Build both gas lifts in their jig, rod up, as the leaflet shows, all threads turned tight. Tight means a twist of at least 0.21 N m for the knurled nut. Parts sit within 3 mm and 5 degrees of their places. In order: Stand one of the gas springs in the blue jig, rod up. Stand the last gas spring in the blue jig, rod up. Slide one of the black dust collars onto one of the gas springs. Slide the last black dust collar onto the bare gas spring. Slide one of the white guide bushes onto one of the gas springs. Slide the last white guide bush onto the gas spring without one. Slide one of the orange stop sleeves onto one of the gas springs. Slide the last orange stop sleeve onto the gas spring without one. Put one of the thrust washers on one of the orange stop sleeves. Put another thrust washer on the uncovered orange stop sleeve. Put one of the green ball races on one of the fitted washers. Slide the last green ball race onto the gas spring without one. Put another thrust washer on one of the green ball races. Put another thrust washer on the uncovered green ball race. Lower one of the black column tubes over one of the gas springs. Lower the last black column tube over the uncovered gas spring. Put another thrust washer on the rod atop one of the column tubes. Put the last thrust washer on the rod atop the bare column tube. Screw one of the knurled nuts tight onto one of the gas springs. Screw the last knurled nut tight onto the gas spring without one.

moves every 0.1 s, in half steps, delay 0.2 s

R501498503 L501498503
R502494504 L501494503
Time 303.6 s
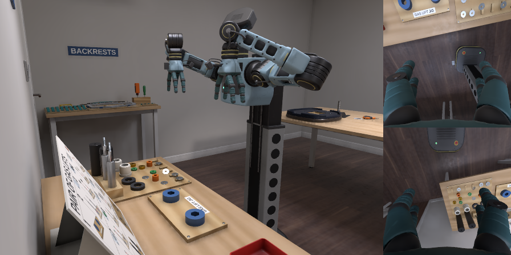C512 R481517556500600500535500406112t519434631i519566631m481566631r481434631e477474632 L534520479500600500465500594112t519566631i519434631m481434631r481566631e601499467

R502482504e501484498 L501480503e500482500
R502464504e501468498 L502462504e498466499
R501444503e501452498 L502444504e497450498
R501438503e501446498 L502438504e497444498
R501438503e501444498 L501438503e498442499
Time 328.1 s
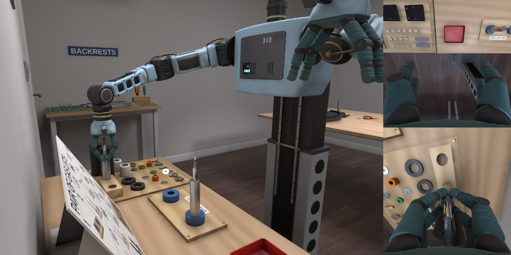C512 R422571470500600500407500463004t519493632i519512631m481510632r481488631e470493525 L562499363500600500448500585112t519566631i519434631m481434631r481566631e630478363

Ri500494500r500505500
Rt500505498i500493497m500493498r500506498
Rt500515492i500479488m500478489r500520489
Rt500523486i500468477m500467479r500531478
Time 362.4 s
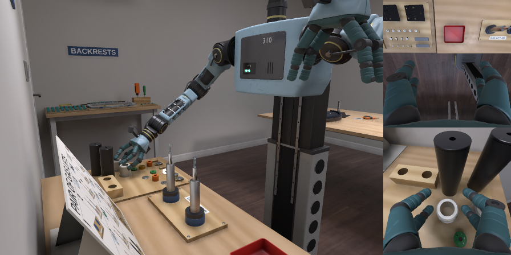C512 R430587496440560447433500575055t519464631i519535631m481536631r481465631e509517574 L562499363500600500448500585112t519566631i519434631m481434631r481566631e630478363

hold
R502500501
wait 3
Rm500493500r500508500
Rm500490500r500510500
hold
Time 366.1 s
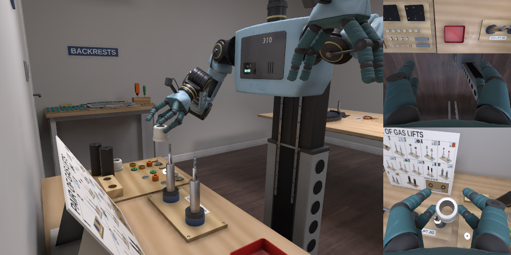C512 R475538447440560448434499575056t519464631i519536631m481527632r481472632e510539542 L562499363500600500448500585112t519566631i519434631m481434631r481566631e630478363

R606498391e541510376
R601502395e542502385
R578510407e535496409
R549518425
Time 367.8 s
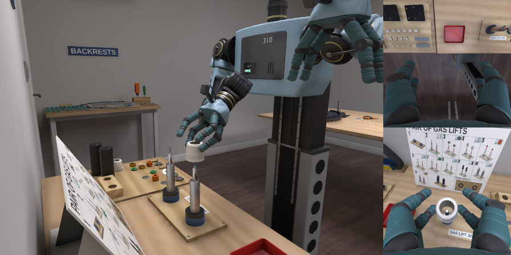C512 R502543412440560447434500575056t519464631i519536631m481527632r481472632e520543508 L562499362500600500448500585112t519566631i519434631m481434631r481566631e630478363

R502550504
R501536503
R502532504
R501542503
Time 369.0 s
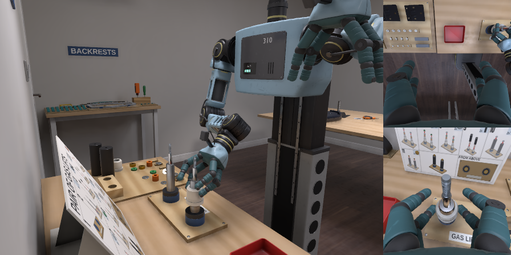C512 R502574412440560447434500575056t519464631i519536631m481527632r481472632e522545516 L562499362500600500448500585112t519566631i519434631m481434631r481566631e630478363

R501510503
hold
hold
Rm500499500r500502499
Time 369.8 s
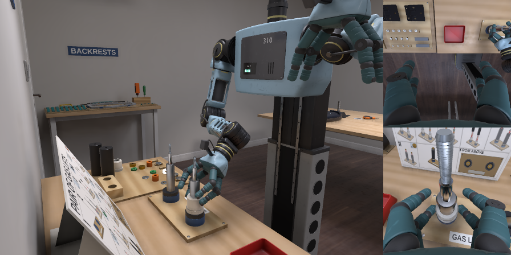C512 R502579412440560447433500575056t519464631i519536631m481528632r481471632e523545517 L562499362500600500448500585112t519566631i519434631m481434631r481566631e630478363

Rt500499500i500501500
Rm500509499r500491499
Ri500499500r500493499
R502496504r500495499
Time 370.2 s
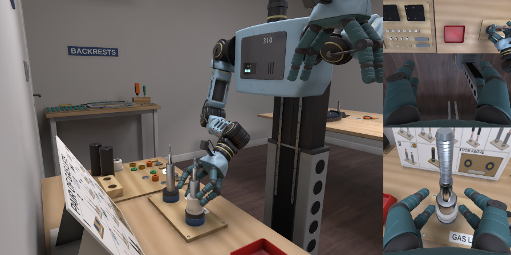C512 R502579412440560447433500575063t519460631i519539631m481531632r481468632e523545517 L562499362500600500448500585112t519566631i519434631m481434631r481566631e630478363

R514484515m500502500
R529466529
R538440541
R537414547e504502528
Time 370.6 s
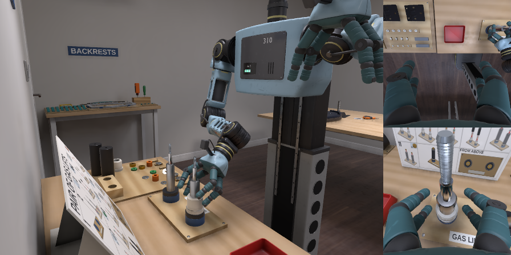C512 R502579412440560447433500575061t519462631i519538631m481538631r481461631e523545517 L562499362500600500448500585112t519566631i519434631m481434631r481566631e630478363

R518390543r500501500e496500519
R494376541e485496510
R465378547e476494514
R444388560e465492528
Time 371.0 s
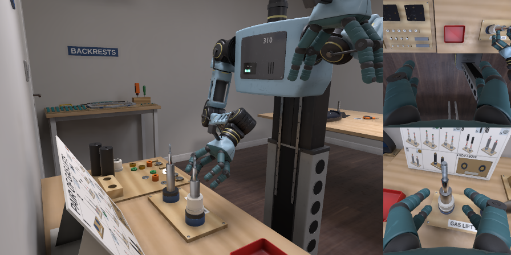C512 R508567418441560447433500574061t519462631i519538631m481538631r481461631e524546522 L562499363500600500448500585112t519566631i519434631m481434631r481566631e630478363

R426410577e457488549
R415428589e450484568
R405446597e449476586
R401460602e450466601
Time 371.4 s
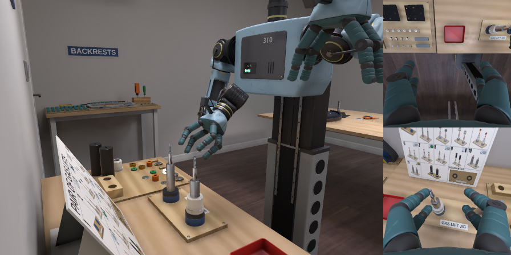C512 R503551425441561447433500574061t519462631i519538631m481538631r481462631e519544526 L562499362500600500448500585112t519566631i519434631m481434631r481566631e630478363

R398478602e455456615
R397492604e461442625
R398506602e467428631
R400518603e474414631
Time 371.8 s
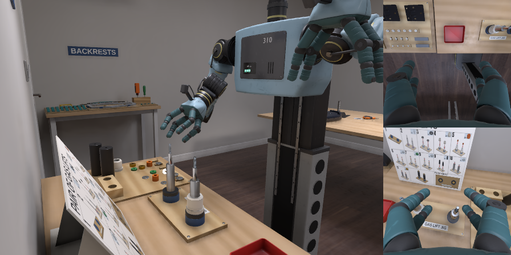C512 R486543442441561447433500574060t519462631i519538631m481538631r481462631e511540541 L562499362500600500448500585112t519566631i519434631m481434631r481566631e630478363

R402530603e480404625
R403538601e484394614
R404542599e488392600
R404544599e488388583
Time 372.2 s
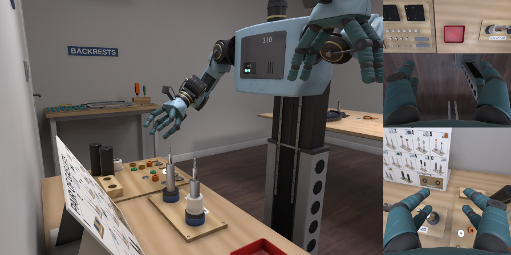C512 R469545458441561447433500574060t519462631i519538631m481538631r481462631e506527562 L562499363500600500448500585112t519566631i519434631m481434631r481566631e630478363

R404544599e486390566
R404544599e489402549
R404544599e498424536
R405544597
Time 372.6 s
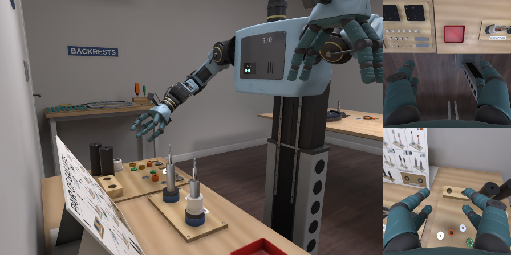C512 R456551472441560447433500574060t519462631i519538631m481538631r481462631e504509577 L562499363500600500448500585112t519566631i519434631m481434631r481566631e630478363

R404546599
R404546599
R404548599
R406552596
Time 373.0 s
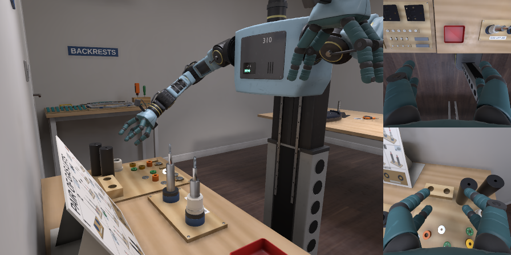C512 R439560489441560447433500574060t519462631i519538631m481538631r481462631e504498582 L562499363500600500448500585112t519566631i519434631m481434631r481566631e630478363

R417566586
R429580574
R452586550
R473578530
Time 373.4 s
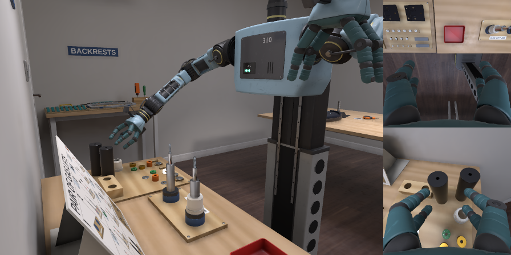C512 R424568504441560447433500574060t519462631i519538631m481538631r481462631e501495581 L562499363500600500448500585112t519566631i519434631m481434631r481566631e630478363

R490554513
hold
R502510501
hold
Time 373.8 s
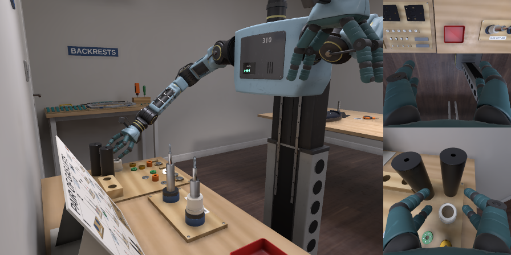C512 R417581511441560447433500575060t519462631i519538631m481538631r481462631e499502577 L562499363500600500448500585112t519566631i519434631m481434631r481566631e630478363

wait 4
R503498499
hold
hold
R503510499t500503500i500495500m500495500r500505500
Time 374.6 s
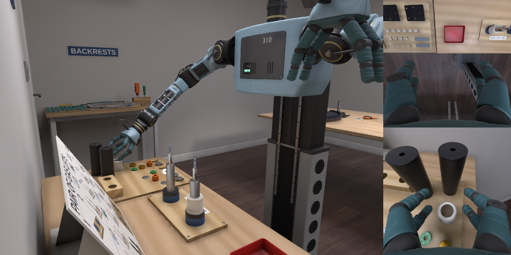C512 R417582511440560447433500575060t519462631i519538631m481538631r481462631e499503577 L562499363500600500448500585112t519566631i519434631m481434631r481566631e630478363

R504520500t500511499i500483498m500483498r500517498
R504530500t500506499i500492499m500492499r500508499
R504530500t500498500i500503500m500503500r500497500
R502526501
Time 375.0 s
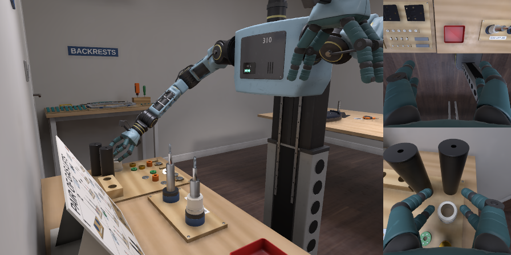C512 R417584511440560447433500575046t519468631i519530630m481529631r481471631e499504576 L562499363500600500448500585112t519566631i519434631m481434631r481566631e630478363

R503518499
hold
hold
hold
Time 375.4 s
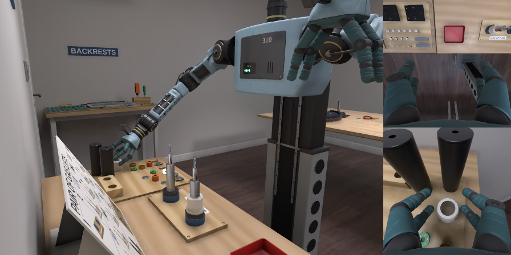C512 R417588511440560447433500575055t519464631i519535631m481535631r481466631e499507574 L562499363500600500448500585112t519566631i519434631m481434631r481566631e630478363

R502500501
hold
hold
Rm500490500r500510500
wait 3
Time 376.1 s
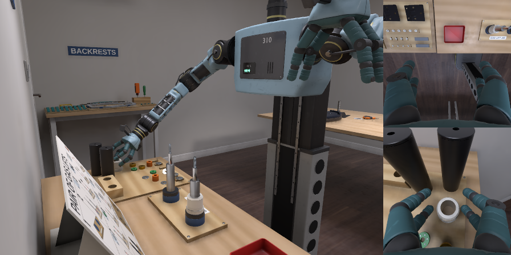C512 R417589511440560447433500575056t519464631i519536631m481534631r481466631e499507574 L562499363500600500448500585112t519566631i519434631m481434631r481566631e630478363

Rm500494499r500506499
Rm500491499r500509499
Rm500489498r500511498
Rm500487498r500513498
Rm500485497r500515497
Rm500484496
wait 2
R503472499
R506444497
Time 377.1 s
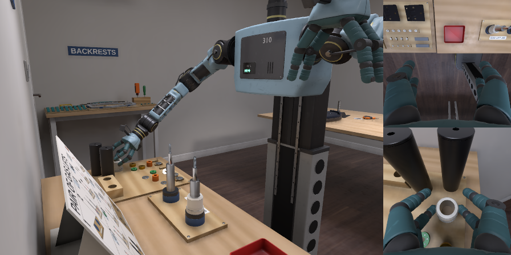C512 R417589511440560447433500575056t519464631i519536631m481527632r481473632e499507574 L562499363500600500448500585112t519566631i519434631m481434631r481566631e630478363

R516410489500496500500
R529390475500492500500
R550392455500486500500
R569404434500480500500
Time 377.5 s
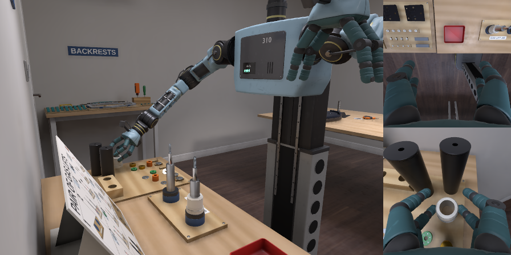C512 R418582510441561447433500575056t519464631i519536631m481527632r481472632e499503577 L562499363500600500448500585112t519566631i519434631m481434631r481566631e630478363

R585422418497476501500e498440515
R594432411497474501500e498458508
R598440409497474501500e497468505
R599444410500474500500e497482501
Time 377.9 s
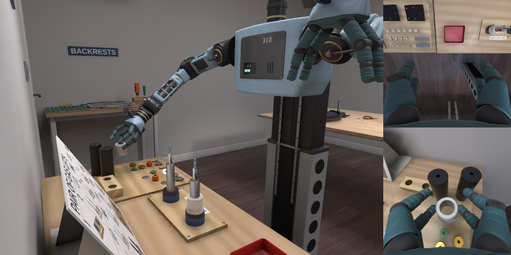C512 R427567502445561443427500569056t519464631i519536631m481527632r481472632e500492581 L562499363500600500448500585112t519566631i519434631m481434631r481566631e630478363

R599444410500474500500
R599444410500474500500
R599444410498474499500
R598444409498472499500
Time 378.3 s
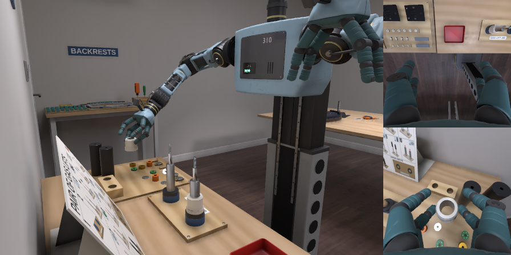C512 R440559489452560436420500560056t519464631i519536631m481527632r481472632e499488582 L562499363500600500448500585112t519566631i519434631m481434631r481566631e630478363

R597444411498472499500
R598446409498472499500
R599446410498472499500
R601446408498472499500
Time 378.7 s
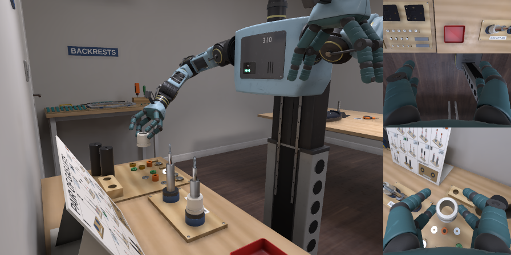C512 R457549472463560430411500547056t519464631i519536631m481527632r481472632e499492581 L562499363500600500448500585112t519566631i519434631m481434631r481566631e630478363

R601446408500472500500
R595452410500474500500
R576472419500478500500
R551494433498484499500
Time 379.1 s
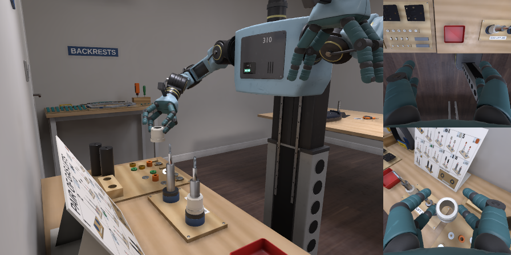C512 R473541457473560425406500533056t519464631i519536631m481527632r481472632e498506574 L562499363500600500448500585112t519566631i519434631m481434631r481566631e630478363

R530506457498490499500
R515506479
hold
hold
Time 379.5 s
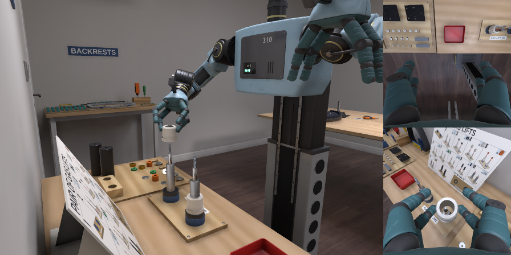C512 R483538445481560423403500524056t519464631i519536631m481527632r481472632e497519563 L562499362500600500448500585112t519566631i519434631m481434631r481566631e630478363

hold
hold
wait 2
R500500504
hold
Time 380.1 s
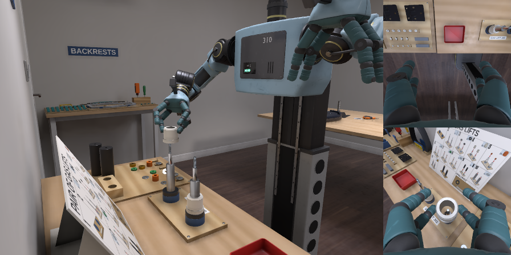C512 R484538444482560422403500523056t519464631i519536631m481527632r481472632e497520562 L562499363500600500448500585112t519566631i519434631m481434631r481566631e630478363

hold
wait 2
R498504496
R496512491
R496536491
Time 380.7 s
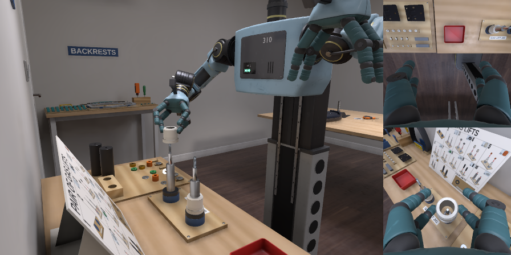C512 R483538445482560422403500523056t519464631i519536631m481527632r481472632e497520563 L562499363500600500448500585112t519566631i519434631m481434631r481566631e630478363

R499560495
R500578500e519514504
R502582504
R502568504
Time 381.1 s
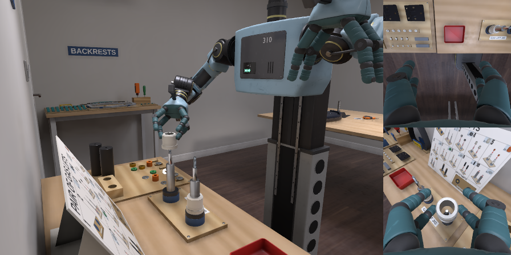C512 R483545443482560422403500523056t519464631i519536631m481527632r481472632e498522561 L562499362500600500448500585112t519566631i519434631m481434631r481566631e630478363

R502550504
R501536503
R501532503
R501542503
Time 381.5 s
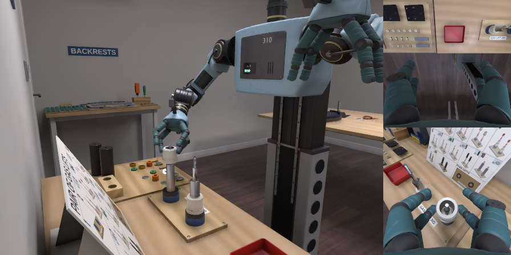C512 R483555443482560422403500523056t519464631i519536631m481527632r481472632e501524562 L562499363500600500448500585112t519566631i519434631m481434631r481566631e630478363

R502556501
R502574501
R501586503
R501582503
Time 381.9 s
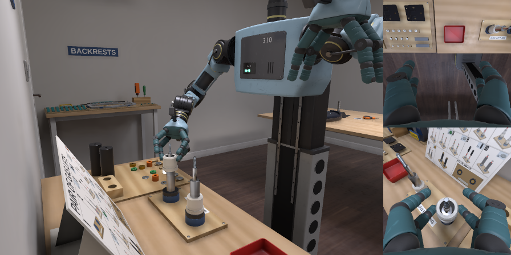C512 R483563443482560422403500523056t519464631i519536631m481527632r481472632e503525562 L562499363500600500448500585112t519566631i519434631m481434631r481566631e630478363

R502572504
R502554504
R502538504
R501522503
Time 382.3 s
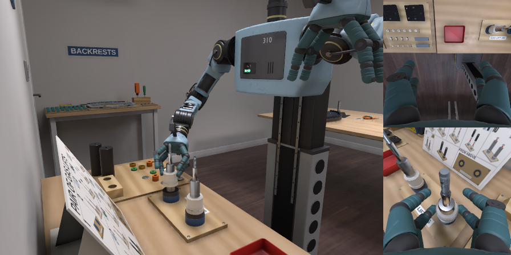C512 R483575443482560422403500523056t519464631i519536631m481527632r481472632e506529560 L562499363500600500448500585112t519566631i519434631m481434631r481566631e630478363

hold
hold
R502500501
hold
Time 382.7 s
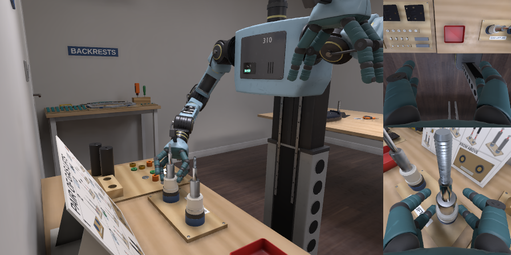C512 R483579443482560422403500523056t519464631i519536631m481527632r481472632e508530559 L562499363500600500448500585112t519566631i519434631m481434631r481566631e630478363

hold
Rm500499500r500501500
Rm500501500r500499500
Rt500498500i500502500m500502500r500498500
Rt500495500i500505500m500504500r500497500
Rt500497500i500503500r500496500
Rt500499500i500501500m500505500r500495500
Rt500502500m500508499r500492499
Rr500494499
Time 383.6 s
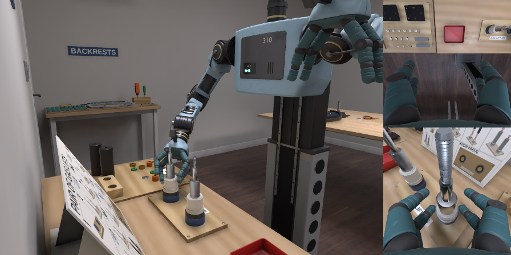C512 R483579443482560422403500523063t519460631i519539631m481531632r481469632e508530559 L562499363500600500448500585112t519566631i519434631m481434631r481566631e630478363

R502492513t500501500
R507476532m500502500
R508460553504500500500e487454550
R506448573510498499500
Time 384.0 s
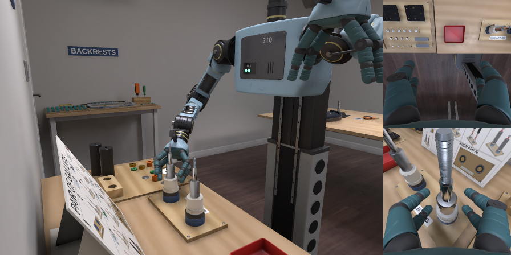C512 R483579443482560422403500523061t519462631i519539631m481537631r481462631e508530560 L562499363500600500448500585112t519566631i519434631m481434631r481566631e630478363

R496456581521496496500
R484478579532494493500
R471504573540492491500
R465522567546490490500
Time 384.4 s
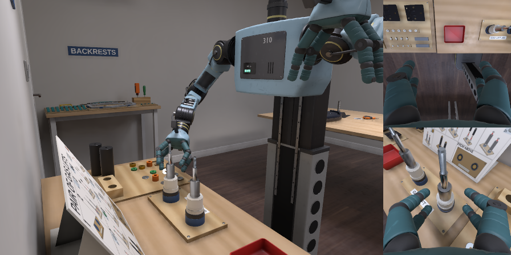C512 R484573453483564425403500522061t519462631i519539631m481539631r481462631e505521568 L562499363500600500448500585112t519566631i519434631m481434631r481566631e630478363

R463530566548490489500
R463532566549490492500
R465532567549490492500
R463532566550490494500
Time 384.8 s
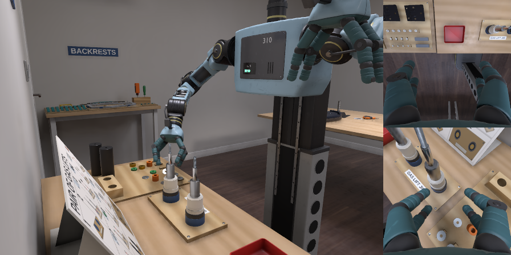C512 R479575464489580441402500518061t519462631i519539631m481539631r481462631e498512570 L562499363500600500448500585112t519566631i519434631m481434631r481566631e630478363

R462534564550492494500
R462534561550492494500
R462534561550492494500
R463534562550490494500
